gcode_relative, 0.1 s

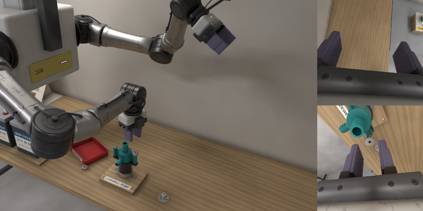R 433 23 219, 0 0 -100, 31 95 0, 30. L 699 129 593, 82 0 -57, 0 -100 0, 94. Base. Camera 865 -691 808, -37 80 -48, 89 44 5

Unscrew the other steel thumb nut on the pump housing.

T1 G91 G1 X3.8 Y-1.8 Z-5.1 A0.0 B-0.1 C-12.2 S30.0
